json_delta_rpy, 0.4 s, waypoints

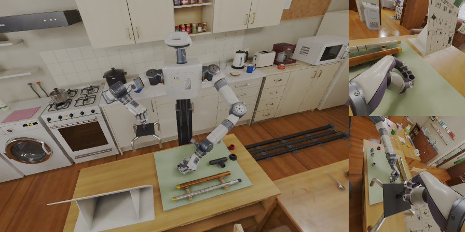R 486 -251 367, 2 3 -100, 45 89 4, 10, tips 13 37 126, 22 62 127, 3 61 127, -10 40 66, -21 39 59. L 581 -50 39, -15 -76 -63, -99 14 7, 17, tips 15 -28 125, 24 -61 126, 6 -60 125, -10 -41 60, -22 -40 54. Base. Camera 1212 -19 927, -80 -5 -59, -1 100 -8

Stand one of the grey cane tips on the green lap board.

{"right": {"position": {"x": -0.5, "y": 0.2, "z": 2.0}, "rotation": {"roll": -0.1, "pitch": 0.0, "yaw": 0.9}, "grip": 0.00, "thumb": {"thumb_x": 0.1, "thumb_y": 18.7, "thumb_z": -6.6}, "index": {"index_x": -1.2, "index_y": -9.9, "index_z": -3.0}, "middle": {"middle_x": 1.4, "middle_y": -10.1, "middle_z": -4.3}, "ring": {"ring_x": -0.1, "ring_y": 0.1, "ring_z": 0.0}, "little": {"little_x": 0.2, "little_y": 0.1, "little_z": 0.6}}, "left": {"position": {"x": -0.5, "y": 0.3, "z": -0.5}, "rotation": {"roll": 0.1, "pitch": -0.1, "yaw": 0.0}, "grip": 0.17, "thumb": {"thumb_x": -0.1, "thumb_y": 1.2, "thumb_z": -0.3}, "index": {"index_x": -0.1, "index_y": -1.5, "index_z": -0.2}, "middle": {"middle_x": 0.4, "middle_y": -2.1, "middle_z": -0.7}, "ring": {"ring_x": -0.1, "ring_y": 0.3, "ring_z": 0.9}, "little": {"little_x": 0.3, "little_y": 0.2, "little_z": 1.0}}, "base": {"forward": -0.2, "left": 0.9, "turn_left": 0.0}}
